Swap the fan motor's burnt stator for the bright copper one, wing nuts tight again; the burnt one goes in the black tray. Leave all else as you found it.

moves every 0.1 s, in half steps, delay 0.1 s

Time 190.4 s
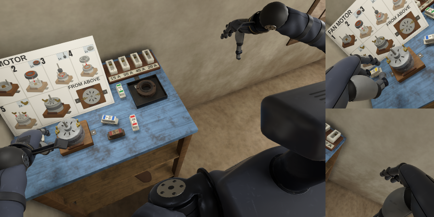C558 R569643411500600500468500595096t515488623i521606624m504606625r487607622l472604602e654618375 L418661309500600500541500409008t530448618i525392623m505459590r489468574l479466562e456594215

Lt491535497m499457510r499442521l492436523
Lt496516496m500481499l496453498
Lr500485498l500481494
Ll501492496
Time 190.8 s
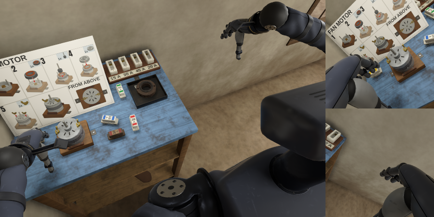C558 R569643411500600500468500595096t515488623i521606624m504606625r487607622l472604602e654618375 L418661309500600500541500409096t516510624i521395625m504396626r488402623l471404606e456594215

Lm500499500
hold
hold
hold
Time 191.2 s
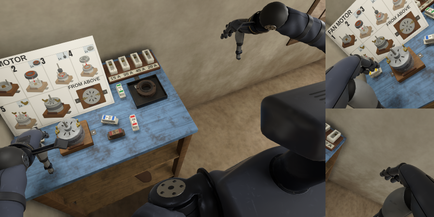C558 R569643411500600500468500595096t515488623i521606624m504606625r487607622l472604602e654618375 L418661309500600500541500409096t515513623i521395625m504393625r488394622l472396602e456594215

hold
hold
hold
hold
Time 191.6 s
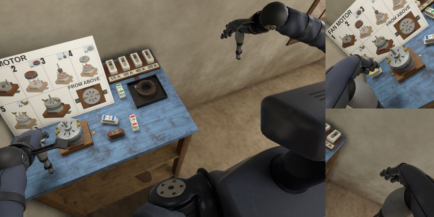C558 R569643411500600500468500595096t515488623i521606624m504606625r487607622l472604602e654618375 L418661309500600500541500409096t515513623i521395625m504393625r488394622l472396602e456594215

hold
hold
hold
hold
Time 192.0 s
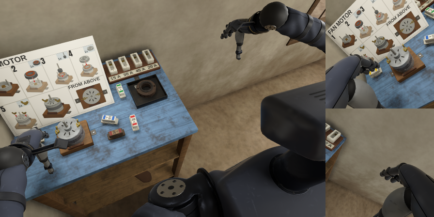C558 R569643411500600500468500595096t515488623i521606624m504606625r487607622l472604602e654618375 L418661309500600500541500409096t515513623i521395625m504393625r488394622l472396602e456594215

done
